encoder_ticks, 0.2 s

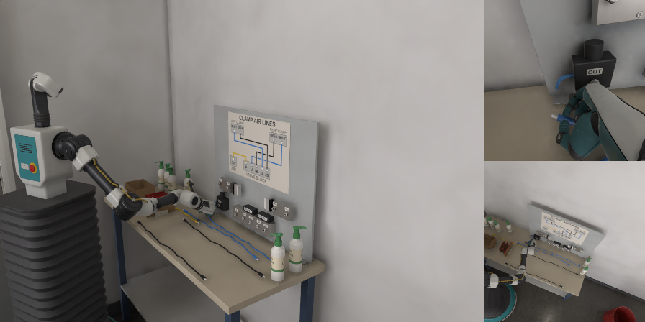R joints 4 42 81 45 -33 53, 523 -497 22, 49 47 -74, 69 -72 0, 0, tips 16 36 106, 18 58 109, 6 43 64, -10 40 57, -21 40 52. Torso joints 401. Base. Camera -1090 -1568 809, 85 45 -26, 47 -88 0
2093,2528,2969,2560,1677,2653,0,16,36,106,18,58,109,6,43,64,-10,40,57,-21,40,52,401,0,0,2048

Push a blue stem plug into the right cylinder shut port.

2068,2558,2978,2673,1746,2634,0,18,42,104,20,51,105,6,44,62,-10,41,57,-21,40,52,401,0,0,2048
